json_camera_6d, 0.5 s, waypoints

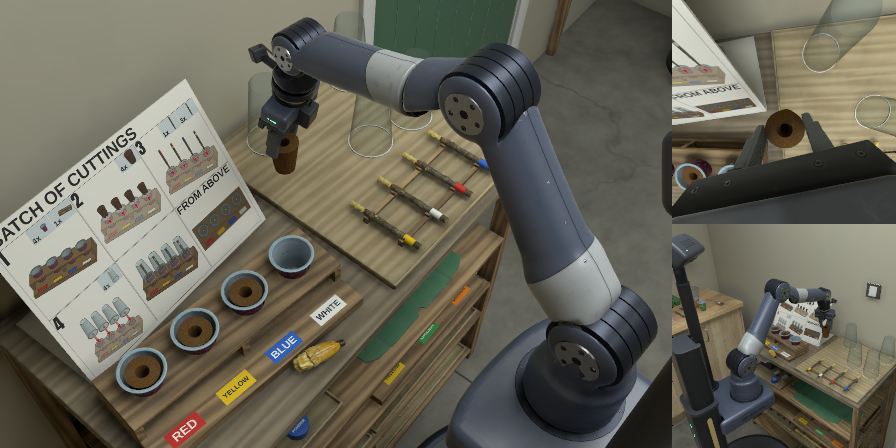R -92 -145 1334, -18 51 84, 48 -70 53, 52. Base. Camera 1139, 1 -61 -79
{"arm": {"position": [-0.092, -0.145, 1.334], "rotation": [-0.856, -0.502, 0.121, 0.483, -0.695, 0.532], "gripper": 0.052}, "base": [0.000, 0.000, 0.000]}

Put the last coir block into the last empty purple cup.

{"arm": {"position": [-0.075, -0.006, 1.215], "rotation": [-0.941, -0.339, -0.002, 0.273, -0.760, 0.590], "gripper": 0.046}, "base": [0.000, 0.000, 0.000]}
